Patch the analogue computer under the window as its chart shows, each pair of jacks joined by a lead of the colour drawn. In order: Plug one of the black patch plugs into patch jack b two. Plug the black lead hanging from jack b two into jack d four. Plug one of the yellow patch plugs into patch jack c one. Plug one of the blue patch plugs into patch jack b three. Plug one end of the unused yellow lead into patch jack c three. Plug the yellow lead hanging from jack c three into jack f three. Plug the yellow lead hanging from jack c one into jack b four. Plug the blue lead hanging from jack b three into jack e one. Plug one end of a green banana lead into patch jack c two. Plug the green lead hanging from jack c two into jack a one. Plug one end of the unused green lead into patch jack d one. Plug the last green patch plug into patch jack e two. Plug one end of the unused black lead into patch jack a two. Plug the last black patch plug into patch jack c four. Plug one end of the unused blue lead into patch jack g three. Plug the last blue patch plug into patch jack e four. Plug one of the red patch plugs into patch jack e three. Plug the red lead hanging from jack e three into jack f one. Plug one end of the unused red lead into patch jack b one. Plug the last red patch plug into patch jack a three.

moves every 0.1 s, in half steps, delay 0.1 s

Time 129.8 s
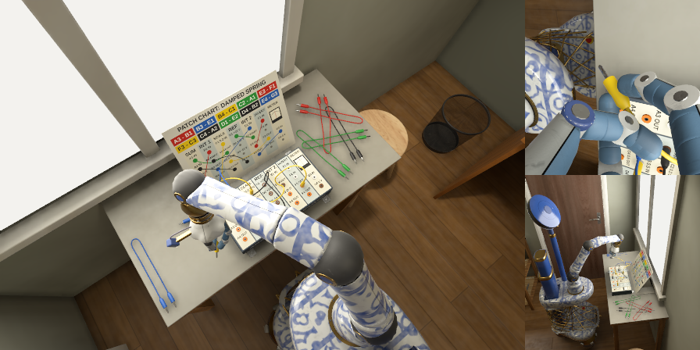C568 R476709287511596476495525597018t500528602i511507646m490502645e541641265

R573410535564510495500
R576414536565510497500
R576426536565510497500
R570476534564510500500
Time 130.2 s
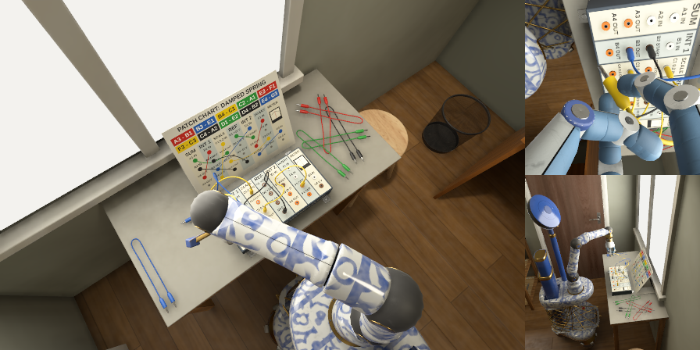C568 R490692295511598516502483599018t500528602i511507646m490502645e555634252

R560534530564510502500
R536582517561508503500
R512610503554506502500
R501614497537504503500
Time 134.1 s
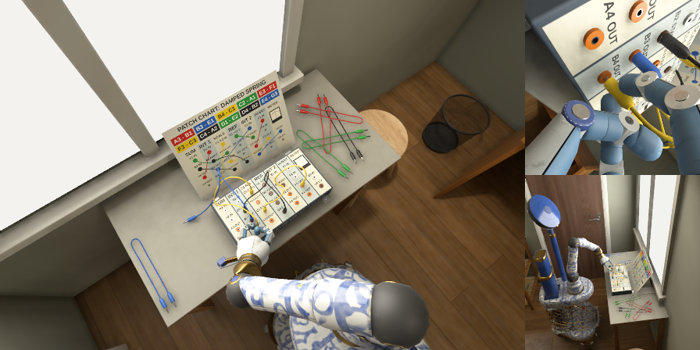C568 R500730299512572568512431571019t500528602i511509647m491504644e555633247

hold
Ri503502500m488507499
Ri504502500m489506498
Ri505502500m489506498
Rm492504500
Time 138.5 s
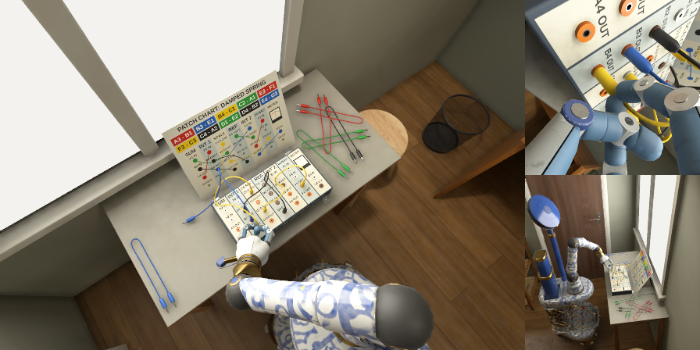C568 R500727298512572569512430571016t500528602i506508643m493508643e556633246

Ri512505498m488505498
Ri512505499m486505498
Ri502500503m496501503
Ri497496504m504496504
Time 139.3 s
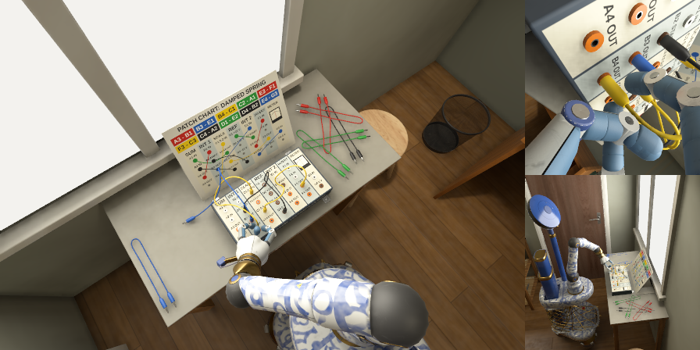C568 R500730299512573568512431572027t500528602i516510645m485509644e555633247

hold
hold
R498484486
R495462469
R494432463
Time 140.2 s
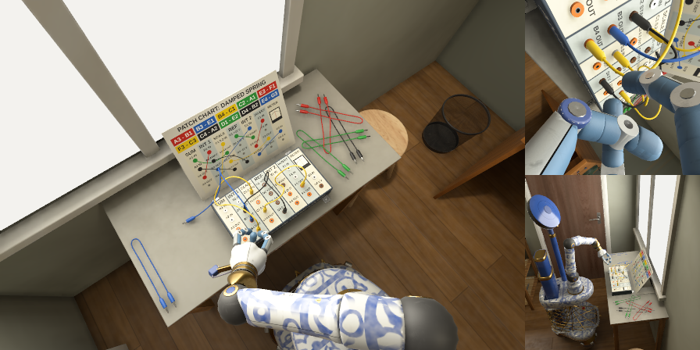C568 R497710291510575565516434573026t500528602i515509646m485509647e565631242

R398446561460534549500
R383466572455540551500
R383478572453542552500
R389510570449544547500
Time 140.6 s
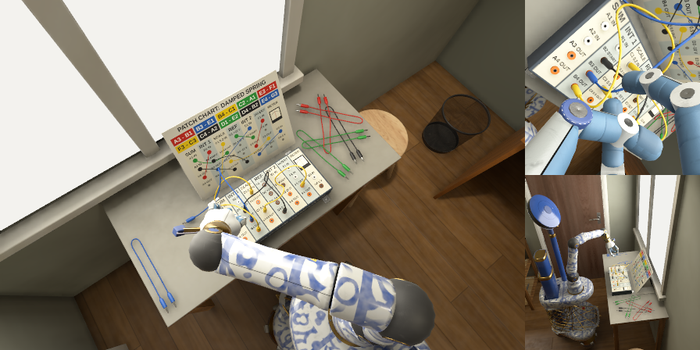C568 R476696302496591541552467579026t500528602i515509646m485509647e555633250

R403546563447546543500
R437592546443548539500e469538582
R473622523443544534500
R492626512451538527500
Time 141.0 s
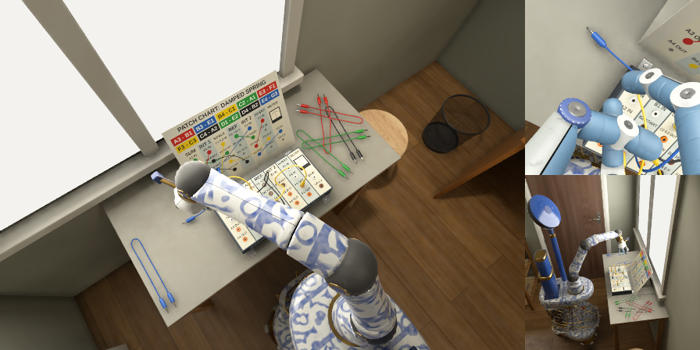C568 R455705313475597507579516558026t500528602i515509646m485509647e541642268

R497614503462528517500
R494588501476516511500
R491558500
R495530498
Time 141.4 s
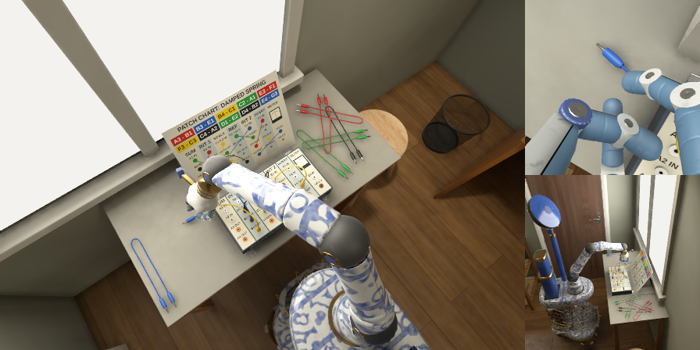C568 R452730313461591485585541532026t500528602i515509646m485509647e540648279

hold
hold
hold
R492512497498498505500
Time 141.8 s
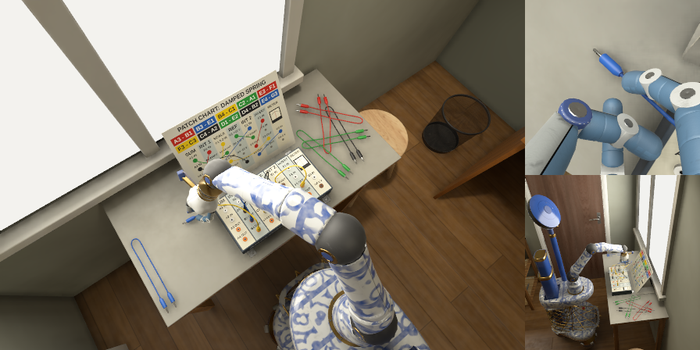C568 R452733313461591486585542532026t500528602i515509646m485509647e540648279

R482524495496494511500
R478530495495494513500
R480530494495494513500
R486532493495496509500
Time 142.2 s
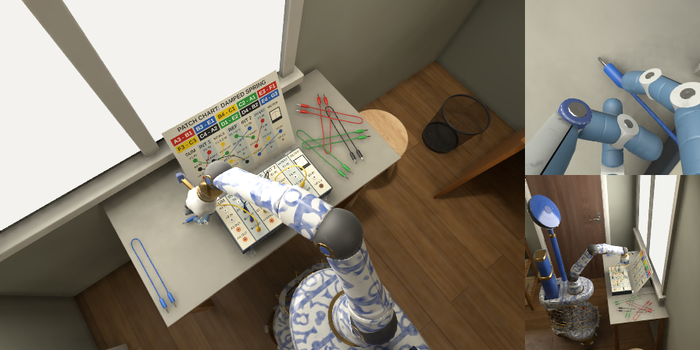C568 R448738312455587481581549534026t500528602i515509646m485509647e539651284

R489530496
R494516496
R499504498
hold
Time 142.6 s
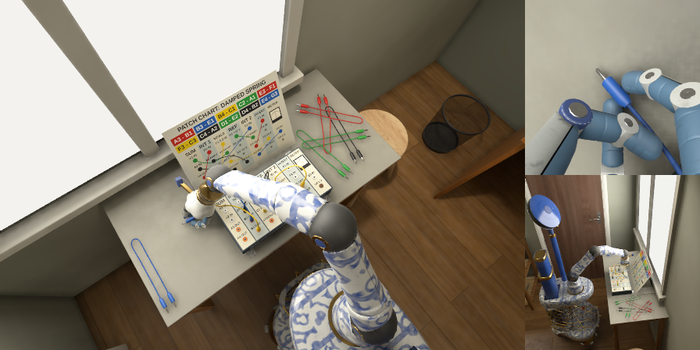C568 R446743311453586479579551534026t500528602i515509646m485509647e538653286

hold
Ri492495500m509494499
Ri480488489m519489489
hold
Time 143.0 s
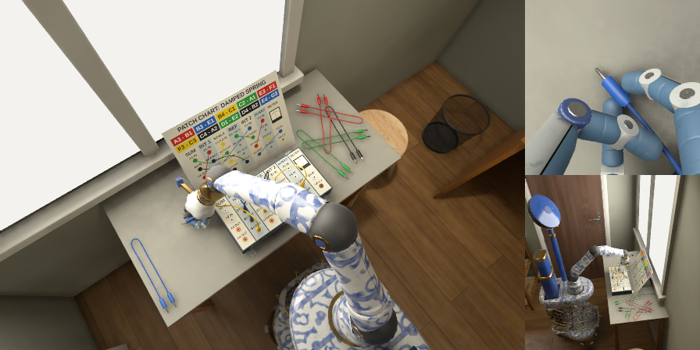C568 R446743311453586479579551534021t500528602i512507647m488506647e538653286

Ri477489484m523489484
Ri475493483
Ri474496483m523495486
Ri474498484m522498488
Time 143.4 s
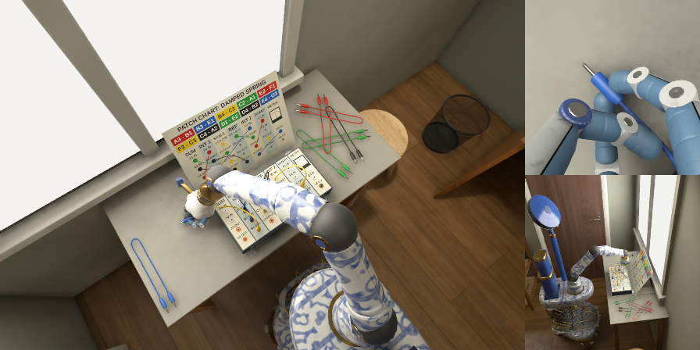C568 R446743311453586479579551534017t500528603i511499644m490497643e538653286

Rm522500488
Ri475496484
hold
hold
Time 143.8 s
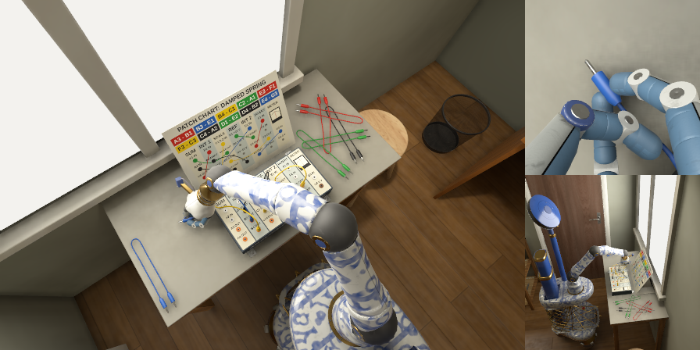C568 R446743311453586479579551534017t500528603i510501644m490496643e538653286

R500478500
R502454499
R509426496503496503500
R520406491506490504500
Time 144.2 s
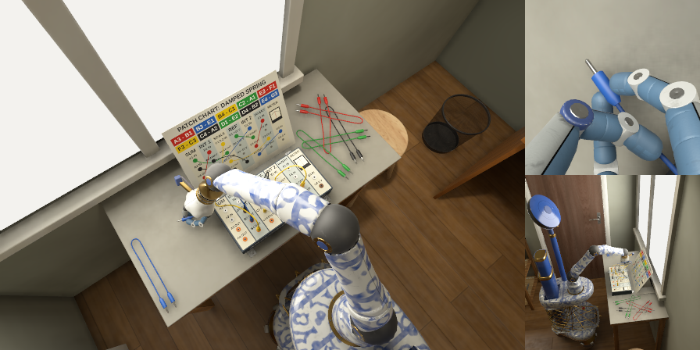C568 R446738311453586480579551534017t500528602i510500644m490496643e539651284

R549404478514482507500
R574412465520474511500
R589418458528464514500
R592424456535454515500
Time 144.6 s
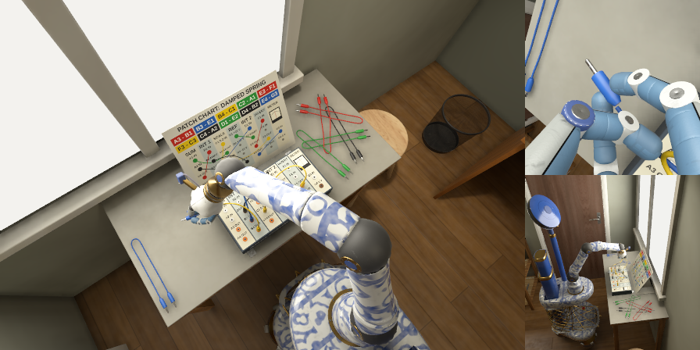C568 R456718306450585482571552549017t500528602i510500644m490496643e551640273

R596428455540448515500
R596428455542448516500
R596428455544448515500
R596428455545448513500
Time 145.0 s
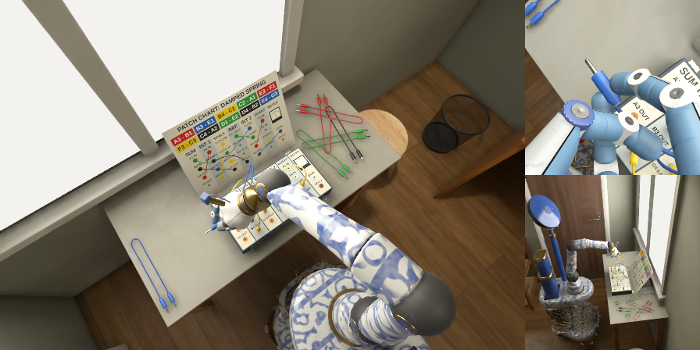C568 R479699296444582490536535586017t500528602i510500644m490496643e570631240

R596428459545448513500
R595430473545448513500
R589438513546450510500
R577450555548450509500
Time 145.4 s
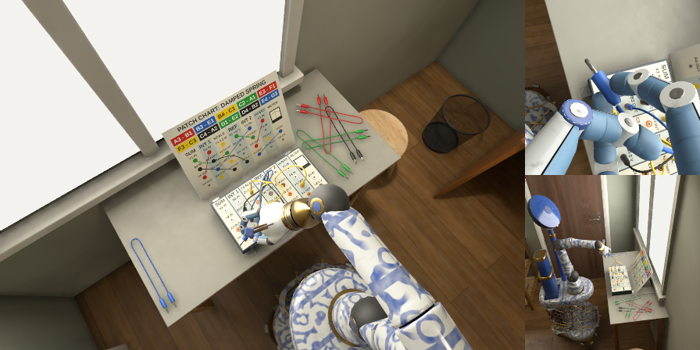C568 R500683289437578496498503600017t500528602i510500644m490496643e578633220

R552472595550452508500
R532490619552452507500
R521500629553454507500
R518504628553456507500
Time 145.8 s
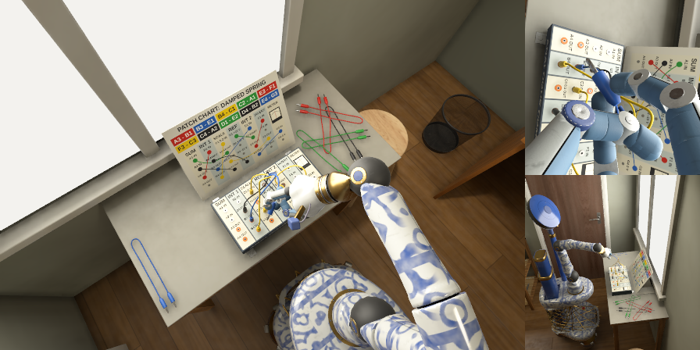C568 R510678307433574501467470590017t500528602i510501644m490496643e577631229

R519510625555456506500
R518522623557458505500
R515554603555462506500
R510586577553464505500
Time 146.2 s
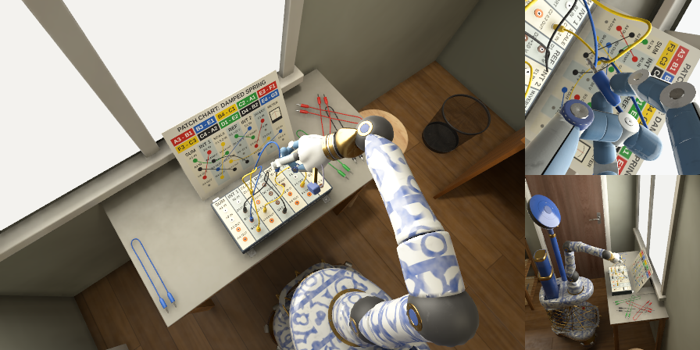C568 R513680334429570507444437554017t500528602i510501644m490495643e572631250

R507612545545470502500
R503622516534480502500
R501618502522488501500
R502608499513494499500
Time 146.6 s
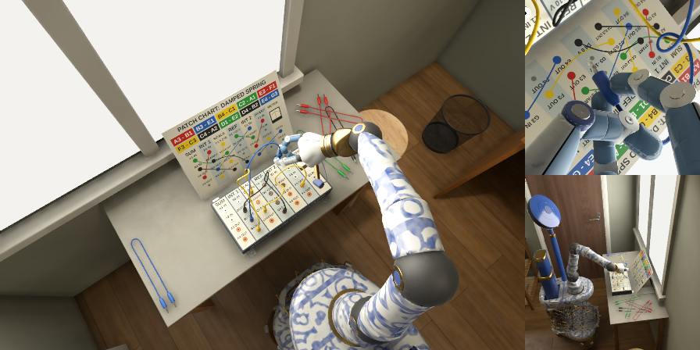C568 R515706345424564512438423515017t500528602i510501644m490495643e569634264

R502582499506496499500
R500554500
R500528500
hold
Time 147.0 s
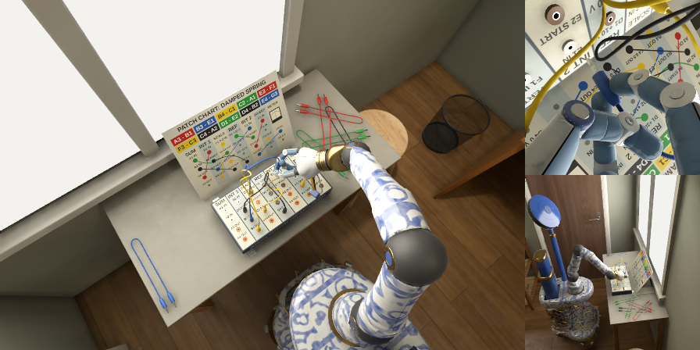C568 R515721345424563513437423510017t500528602i510501644m490495643e568636270

hold
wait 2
R501502502
R501504502
R503508503
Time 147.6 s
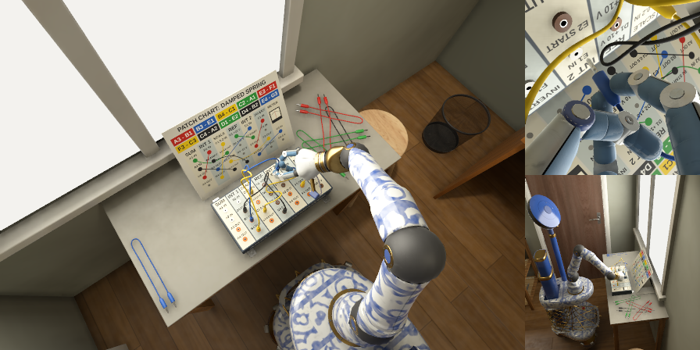C568 R515722346424564513437423511017t500528602i510501644m490495643e568636271

R503508503
R503508501
R500506500
R500506500
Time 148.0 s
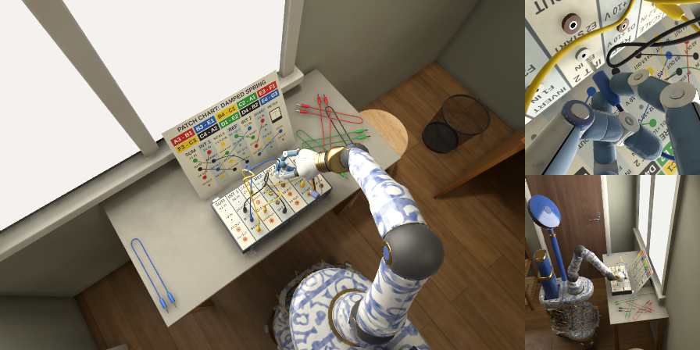C568 R516724346424564513437423511017t500528602i510501644m490495643e568637272

R500506500
R499506498
R498504495
R497502493
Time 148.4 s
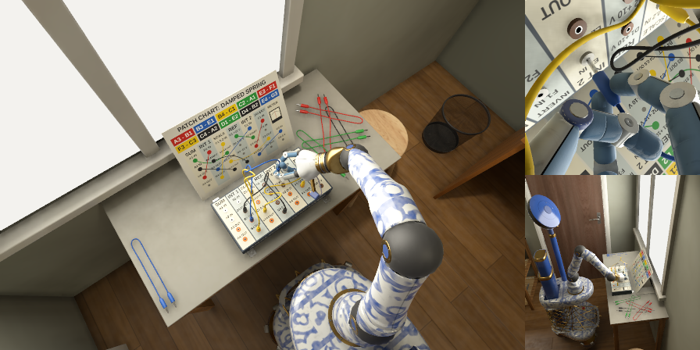C568 R515725346424564513437423511017t500528602i510501644m490496643e568637272

R496502491
R496504491
R498508495
R498512496
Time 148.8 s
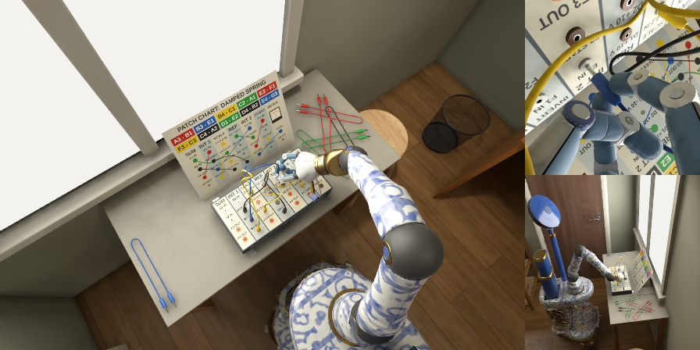C568 R515726345424564513437423510017t500528602i510500644m489497643e568637272

R499512498
R499512498
R497510497
hold
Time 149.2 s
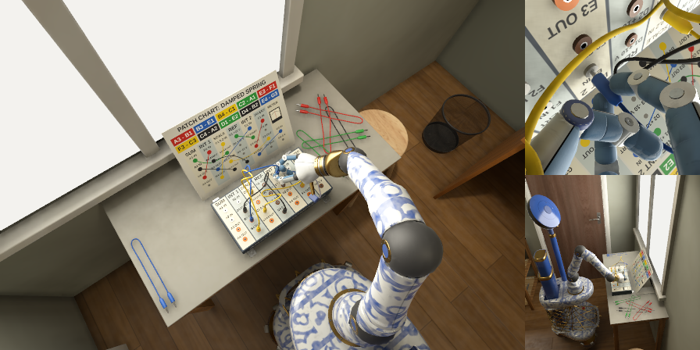C568 R515728345424564513437423510017t500528602i510501644m489497643e568637273

hold
R499506498
hold
hold
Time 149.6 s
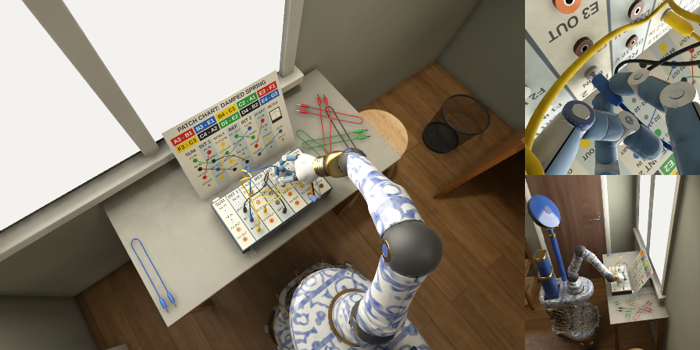C568 R515728344424564513437423510016t500528602i510501644m489498643e568637273

hold
Ri497501496m500503498
Ri511507498m489507498
Ri511506498m489506498
R497500499500502500500i512506498m488506498
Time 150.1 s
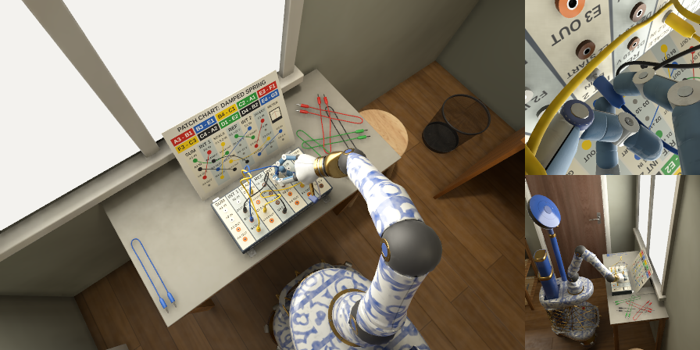C568 R515729344424564512437423510023t500528602i514504642m484502641e568637273

Ri504503503m497504503
Ri497502504m504503505
Ri494500504m508502504
Rm506501502
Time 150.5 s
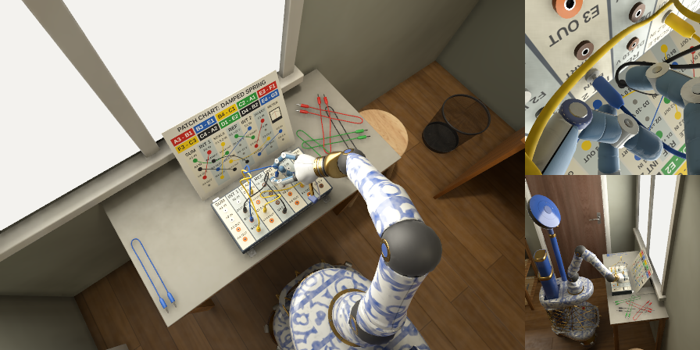C568 R515729344424564513437423511032t500528602i520509645m480507645e568637273

Ri497500501m504501501
Ri498500501
hold
hold
R504492498
